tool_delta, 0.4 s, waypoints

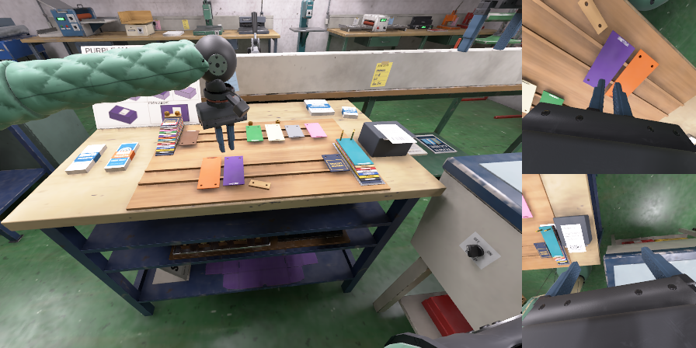R 565 91 608, 0 100 0, 97 0 24, 110. L -94 305 473, 0 100 0, -89 0 -45, 16. Camera 400, 0 65 76, 100 0 0

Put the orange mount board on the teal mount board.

R500501500500500500500 L491550535500501541500
